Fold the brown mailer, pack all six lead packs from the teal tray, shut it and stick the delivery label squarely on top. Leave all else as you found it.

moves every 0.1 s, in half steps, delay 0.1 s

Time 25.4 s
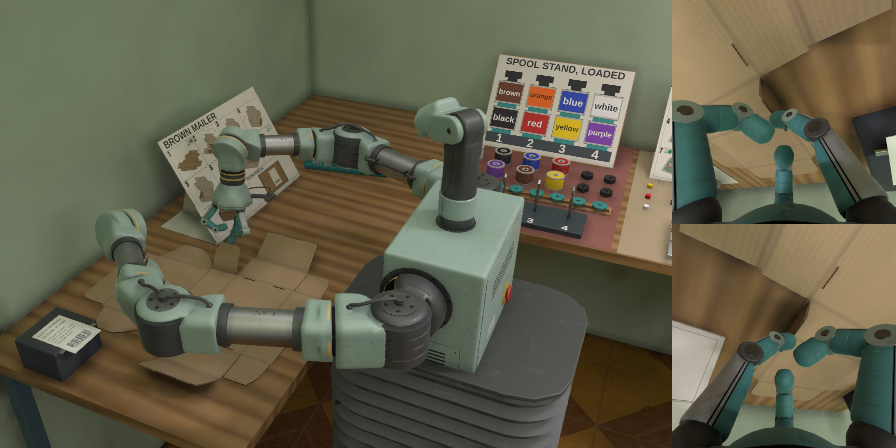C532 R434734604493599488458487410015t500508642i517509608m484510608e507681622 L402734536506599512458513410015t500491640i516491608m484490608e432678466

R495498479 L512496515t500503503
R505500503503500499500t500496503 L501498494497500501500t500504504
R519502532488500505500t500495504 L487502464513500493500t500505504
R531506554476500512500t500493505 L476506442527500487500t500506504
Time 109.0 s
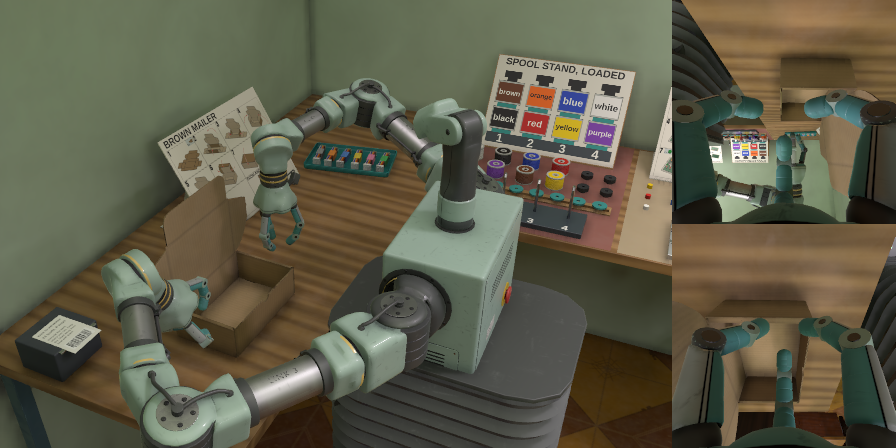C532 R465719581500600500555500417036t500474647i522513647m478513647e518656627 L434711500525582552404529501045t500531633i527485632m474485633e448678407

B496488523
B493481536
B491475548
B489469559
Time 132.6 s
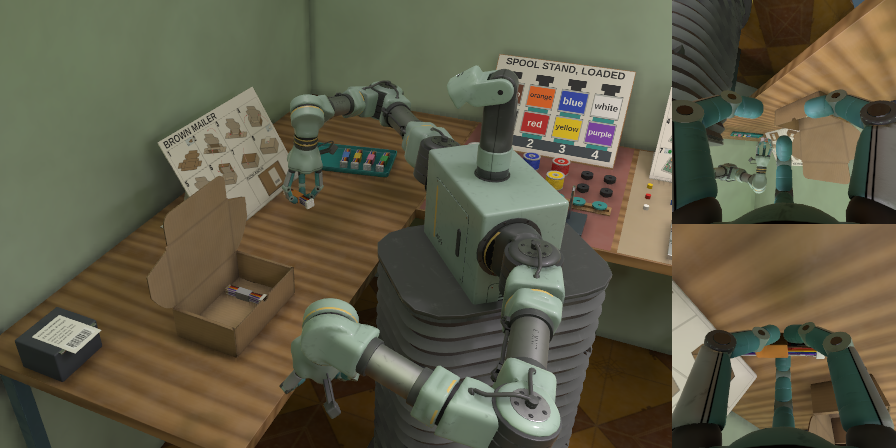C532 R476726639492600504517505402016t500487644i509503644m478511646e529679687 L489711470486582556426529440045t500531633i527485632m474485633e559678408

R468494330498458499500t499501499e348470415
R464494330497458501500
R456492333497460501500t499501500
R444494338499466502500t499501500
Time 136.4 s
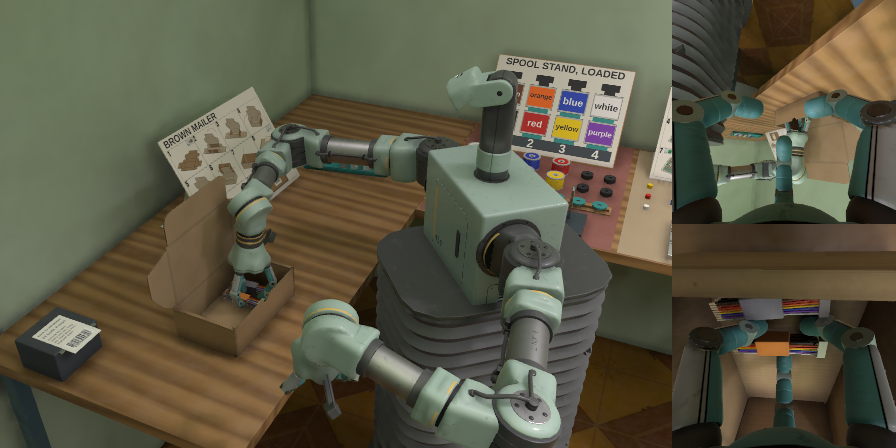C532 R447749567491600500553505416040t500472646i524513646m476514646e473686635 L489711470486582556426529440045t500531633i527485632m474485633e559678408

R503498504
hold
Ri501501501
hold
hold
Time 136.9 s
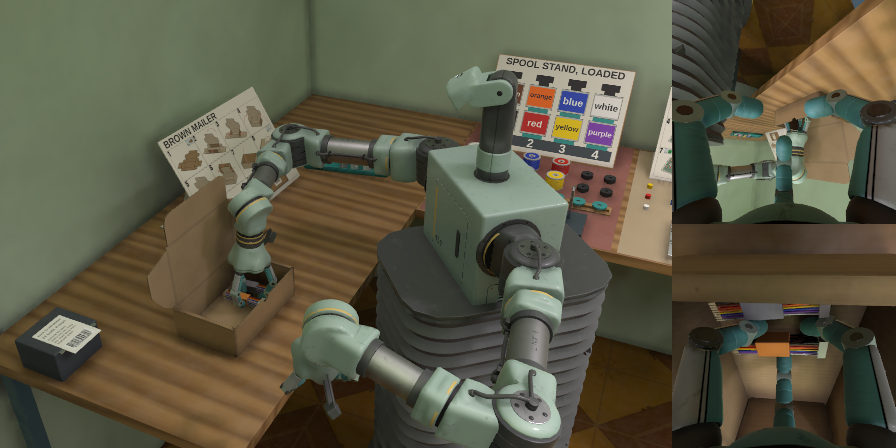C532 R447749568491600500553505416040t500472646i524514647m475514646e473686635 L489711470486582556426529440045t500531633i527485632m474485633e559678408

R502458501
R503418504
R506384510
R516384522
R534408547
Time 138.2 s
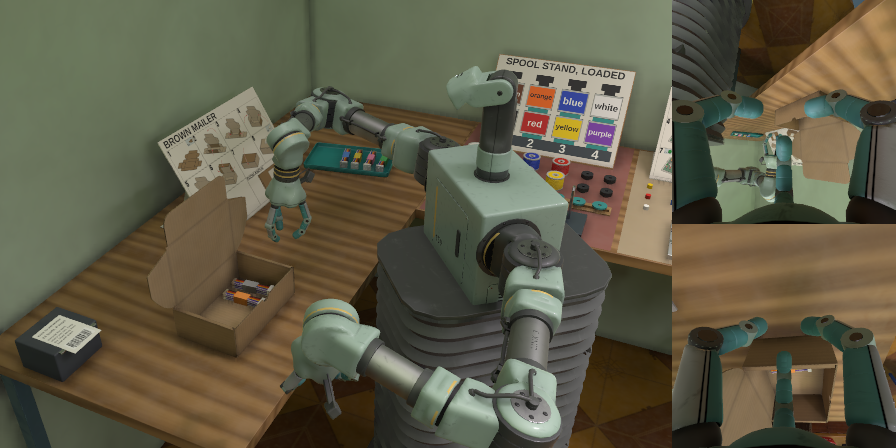C532 R468726604491600500539503408041t500472646i524514647m476514646e497676670 L489711470486582556426529440045t500531633i527485632m474485633e559678408

R544506676498546495500
R542506675498546495500
R542506675499546497500
R543506673499546497500
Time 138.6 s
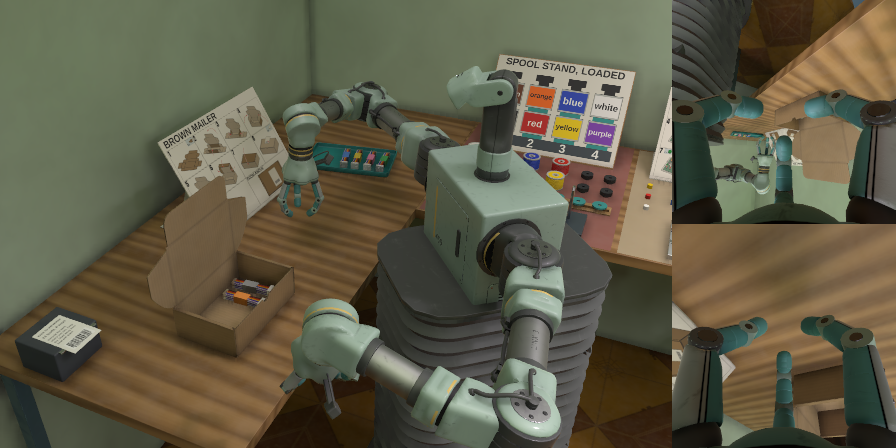C532 R476728633494600500513501401041t500472646i524514647m476514646e524679686 L489711470486582556426529440045t500531633i527485632m474485633e559678408

R543506673501546498500e628520526 Le496500500
R542506675499546497500e613518516
R540506674499546497500e596514509
R540506674499544497500e581508504
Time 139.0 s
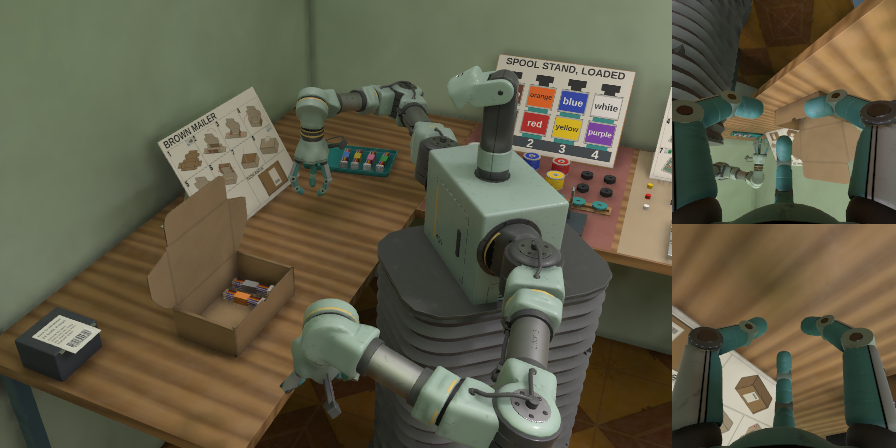C532 R482729662495600501487500401041t500472646i524514647m476514646e548682692 L489711470486582556426529440045t500531633i527485632m474485633e559678408

R540506674501544498500
R542506675502546496500
R542506675502546496500
R540504674499546497500e507492499
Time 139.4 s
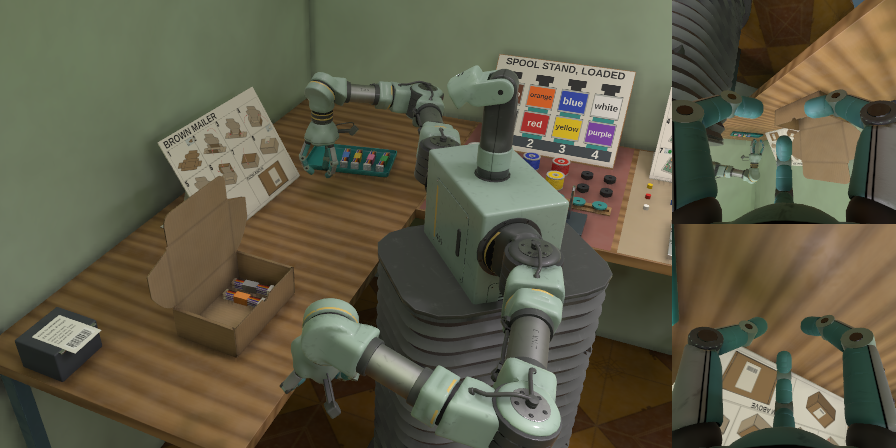C532 R489731691497600500462499407041t500472646i524514647m476514646e560683692 L489711470486582556426529440045t500531633i527485632m474485633e559678408

R539504673501544498500e488494501
R538504666501542498500e470494502
R535504658502540496500e447492502
R532504643501530498500
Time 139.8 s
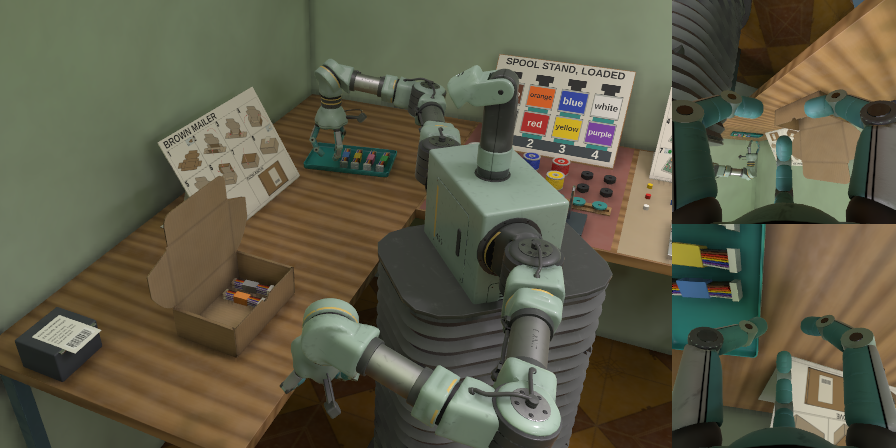C532 R496732720499600499440499420041t500472646i524514647m476514646e560682692 L489711470486582556426529440045t500531633i527485632m474485633e559678408

R526502628
R518500591
R510498550
R502496517503500499500
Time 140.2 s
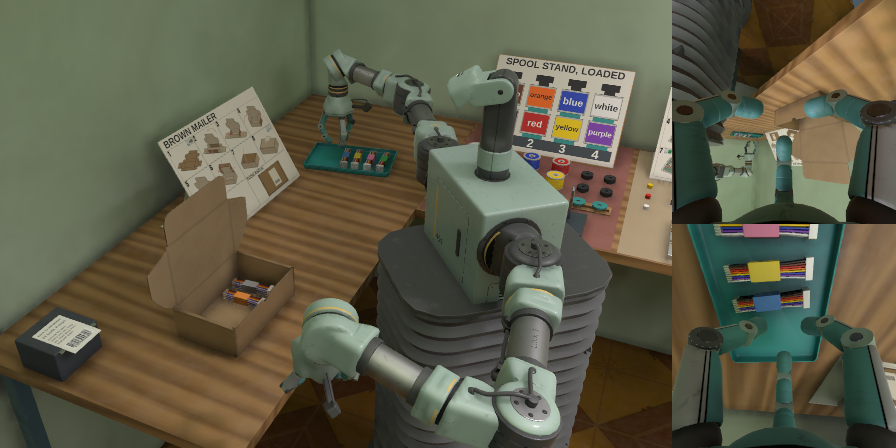C532 R501733742500600499429499429041t500472646i524514647m476514646e549680692 L488711470486582556426529440045t500531633i527485632m474485633e559678408

R499496502
hold
hold
hold
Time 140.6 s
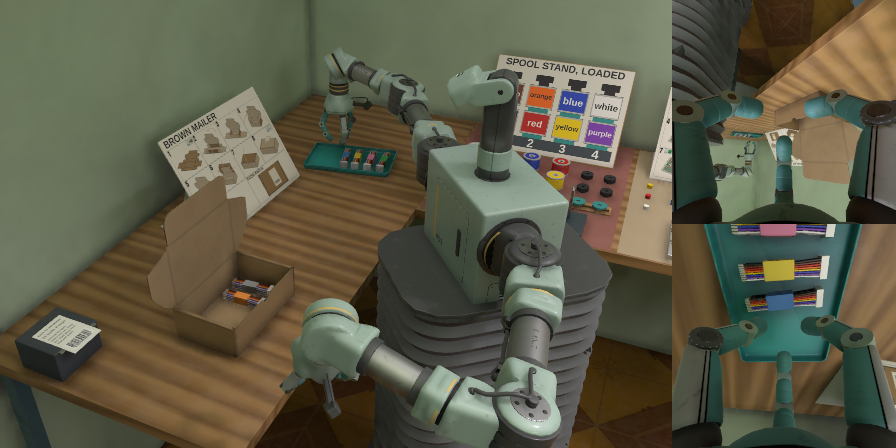C532 R501733744500600500429500429041t500472646i524514647m476514646e547679691 L489711470486582556426529440045t500531633i527485632m474485633e559678408

hold
R500496496
hold
hold
hold
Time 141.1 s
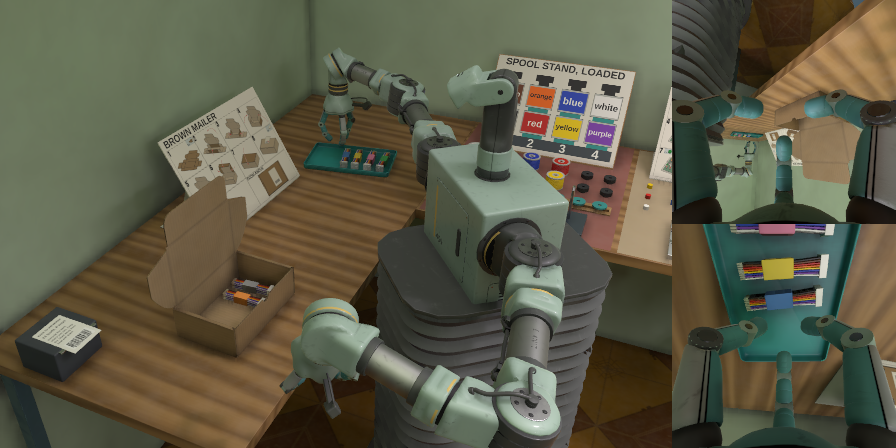C532 R500733744500600500429500429041t500472646i524514647m476514646e547679691 L489711470486582556426529440045t500531633i527485632m474485633e559678408

R519510494500494500500
R532528490500488500500
R540550489500486500500
R532564490499488502500
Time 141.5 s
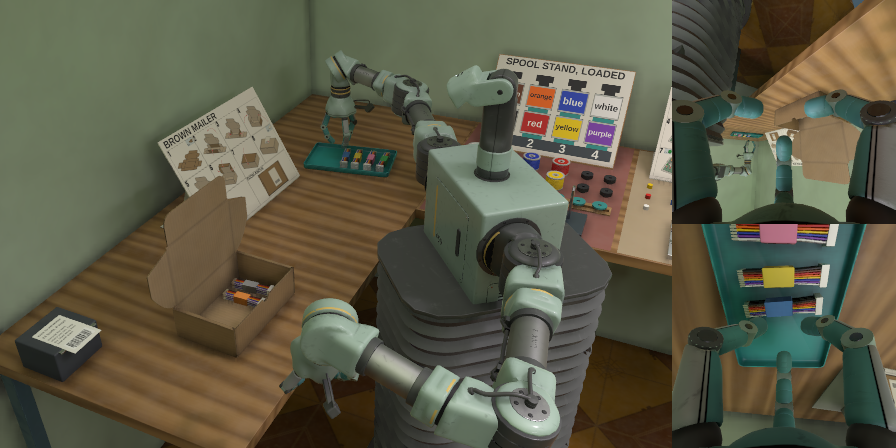C532 R503736743501600500432500427041t500472646i524514647m476514646e550680692 L488711470486582556426529440045t500531633i527485632m474485633e559678408

R519566494
R509560496
R504538497
R503518499
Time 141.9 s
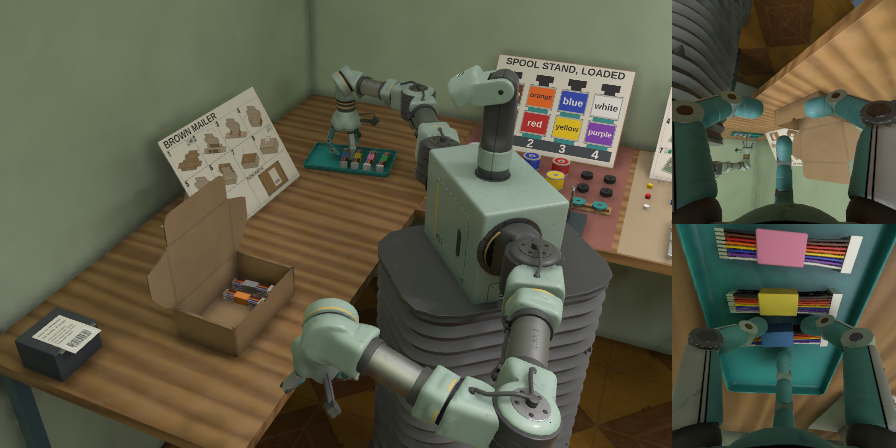C532 R506747742500600499435500424041t500472646i524514647m476514646e555684692 L489711470486582556426529440045t500531633i527485632m474485633e559678408

R503502499502500501500
Rt500504500i496497499m503498500
Ri495497499m504498500
Rt500504500i495497500m504498500
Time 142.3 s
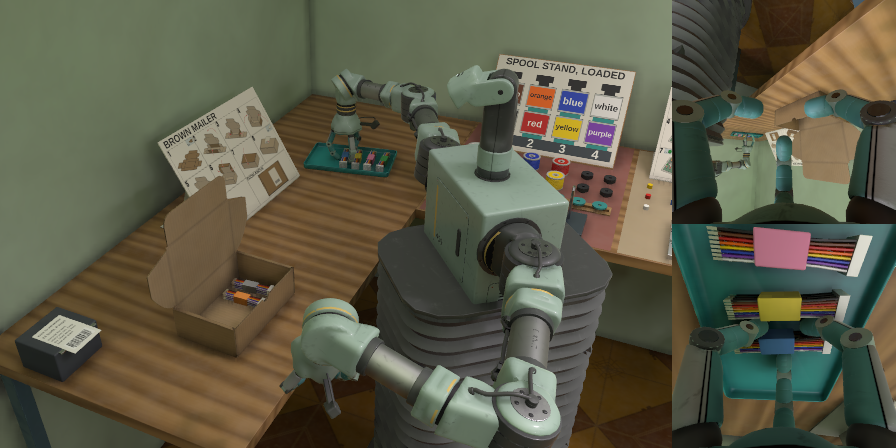C532 R506749742500600500435500424037t500474646i523513647m477513646e555685692 L489711470486582556426529440045t500531633i527485632m474485633e559678408

Rt500504500i496498500m504498500
R501496498t500504500i496498500m504498500
Rt500505500i495498500m500499500
Rt500499500i495498500m499500500
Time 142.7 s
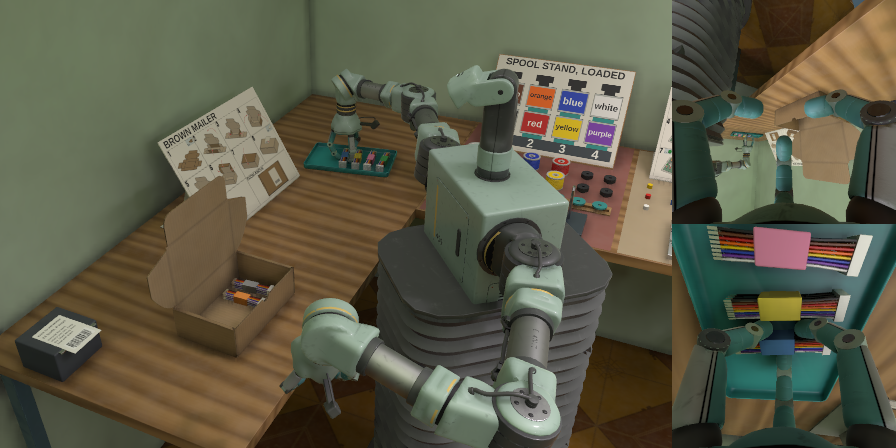C532 R506749742500600500435500424028t500478647i518510647m480512647e555685692 L489711470486582556426529440045t500531633i527485632m474485633e559678408

Ri495497500
Ri495497500
Ri494497499
Ri494497499
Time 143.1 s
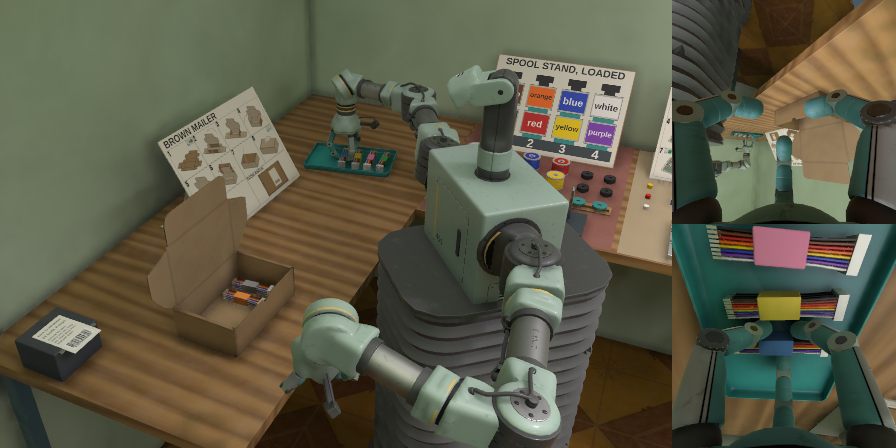C532 R506749742500600500435500424027t500477647i514508648m478512647e555685692 L489711470486582556426529440045t500531633i527485632m474485633e559678408

Rt500503499i495498497m505498498
Rt500508497i490495494m512494495
Rt500512495i485492490m518491492
Rt500511495i484493490m518491491
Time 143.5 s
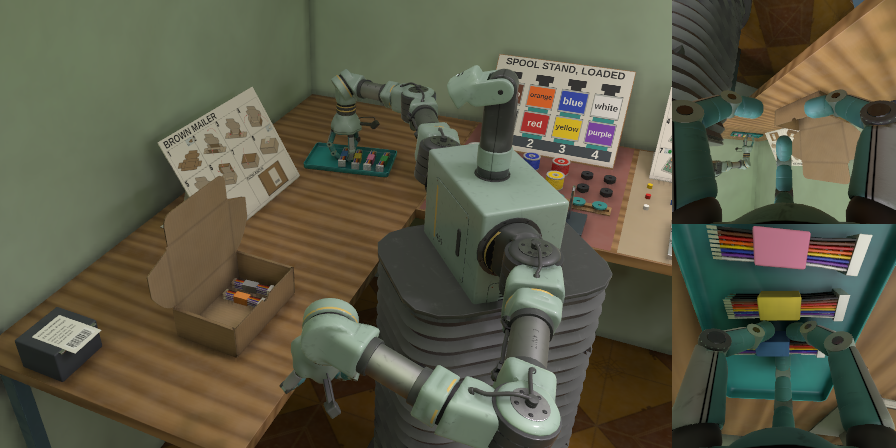C532 R506749742500600500435500424020t500482645i511504646m479510646e555685692 L489711470486582556426529440045t500531633i527485632m474485633e559678408

Rt500507497i484496492m519491491
Rt500504498i485499493
Ri486501494
hold
Ri485502494
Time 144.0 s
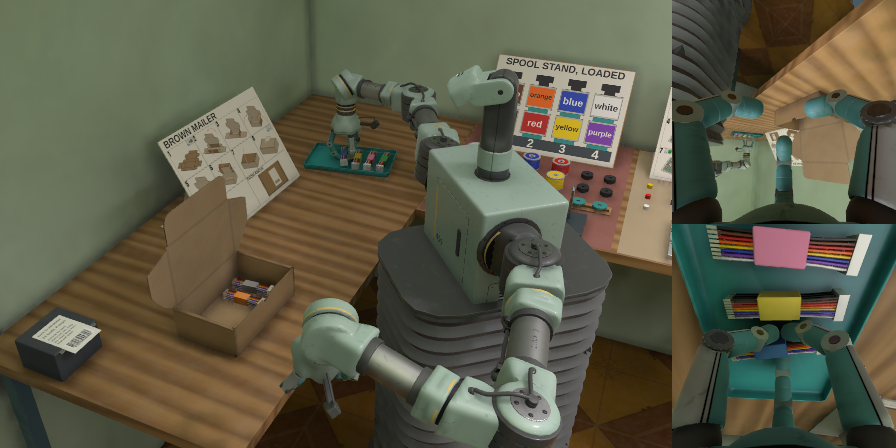C532 R506749742500600500435500424016t500485643i510500644m479510646e555685692 L489711470486582556426529440045t500531633i527485632m474485633e559678408

hold
Ri484503493
Rt500503499
Ri484503493
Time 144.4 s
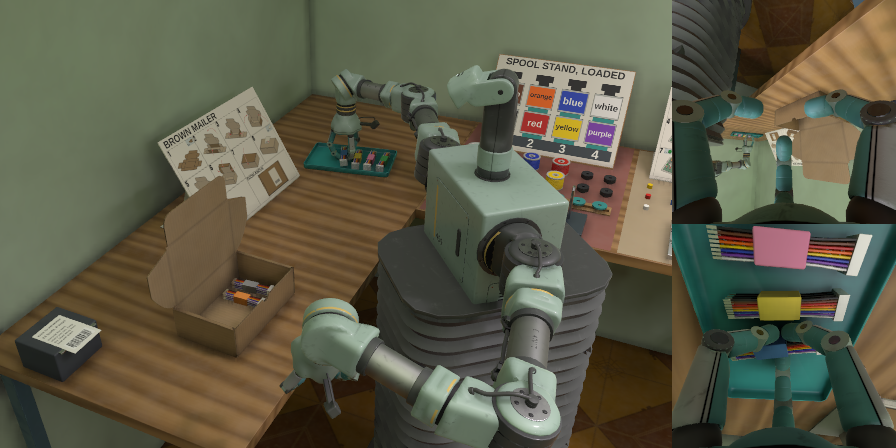C532 R506749742500600500435500424016t500486643i509501644m479510646e555685692 L489711470486582556426529440045t500531633i527485632m474485633e559678408

Ri484503493
R504496500
Ri484504493
Rt500502499
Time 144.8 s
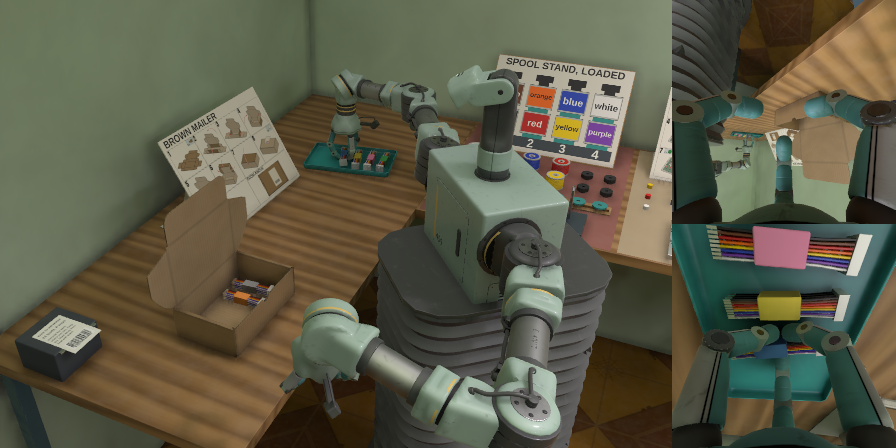C532 R506749742500600500435500424016t500486643i509501644m478510647e555685692 L489711470486582556426529440045t500531633i527485632m474485633e559678408

hold
Ri484504493m520492490
hold
hold
